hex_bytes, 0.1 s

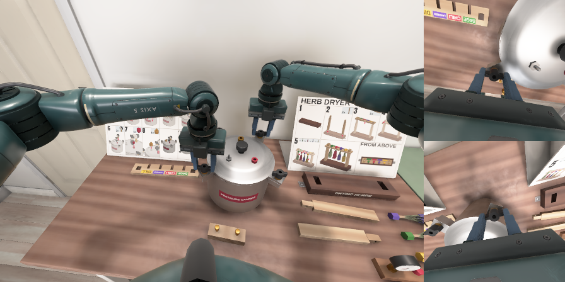R 176 377 484, 0 100 0, 99 0 -15, 38. L -22 376 325, 0 100 0, 99 0 -15, 38. Base. Camera 569, 0 65 76, 100 0 0

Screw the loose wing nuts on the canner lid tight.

800800800800800800BCF800800800800800800BD7800800800
